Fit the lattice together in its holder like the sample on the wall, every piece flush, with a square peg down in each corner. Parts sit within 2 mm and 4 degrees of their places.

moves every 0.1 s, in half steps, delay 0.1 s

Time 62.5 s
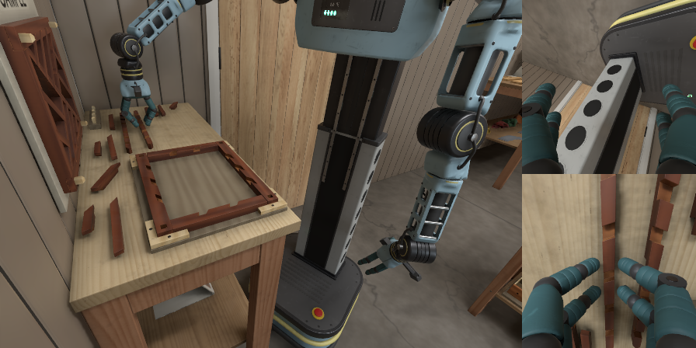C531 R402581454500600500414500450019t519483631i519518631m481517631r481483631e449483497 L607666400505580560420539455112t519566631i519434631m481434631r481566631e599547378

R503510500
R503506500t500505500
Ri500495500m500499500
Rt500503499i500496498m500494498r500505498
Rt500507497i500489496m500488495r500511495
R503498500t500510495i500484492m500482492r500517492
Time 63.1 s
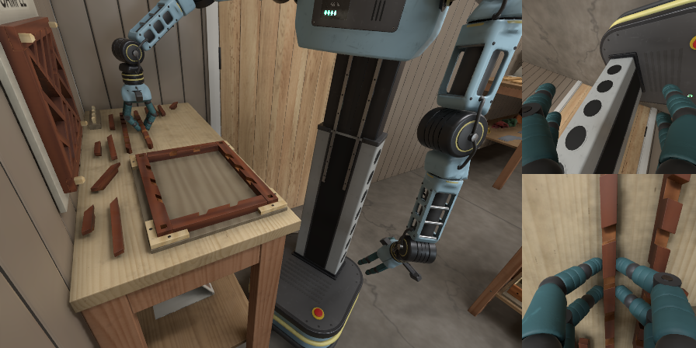C531 R402584454499600500414500450010t519487631i519514631m481514632r481487631e448485497 L607666400505580560420539455112t519566631i519434631m481434631r481566631e599547378

R503492500
R503482500
R503472500
R503462500
R503462500
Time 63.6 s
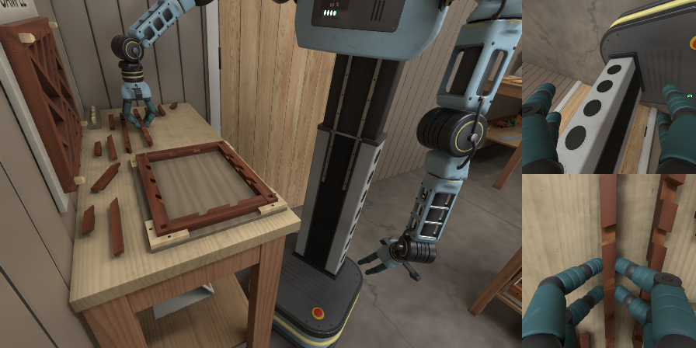C531 R402581454499600500414500450009t519488630i519513630m481513631r481488631e448483497 L607666400505580560420539455112t519566631i519434631m481434631r481566631e599547378

R503466500
R503478500
hold
hold
hold
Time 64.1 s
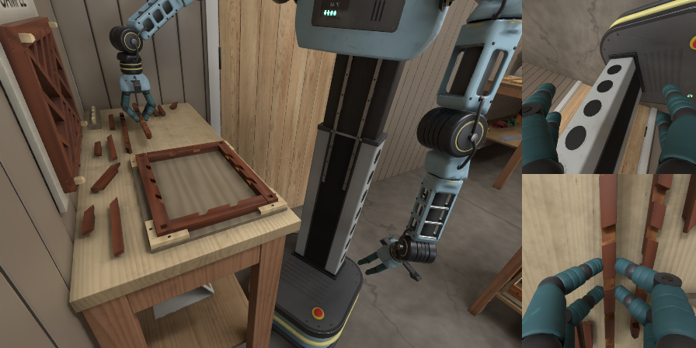C531 R402576454499600500414500450009t519488630i519513630m481513631r481488631e449479498 L607666400505580560420539455112t519566631i519434631m481434631r481566631e599547378

R513486485500514500500
R528476468500532500500
R554470439500560500500
R575474414501584502500
R591482395501602502500
R598488384501610502500
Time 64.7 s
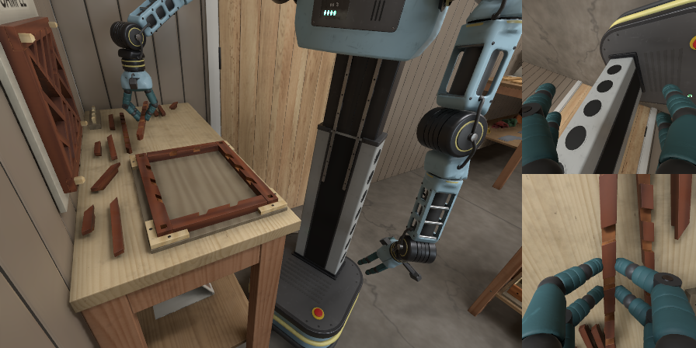C531 R409573446499600501403500475009t519488630i519513630m481513631r481488631e449478498 L607666400505580560420539455112t519566631i519434631m481434631r481566631e599547378

R600492380500614500500
R603494381500616500500
R603496381498616501500
R603496381498616501500
R603496381498616501500
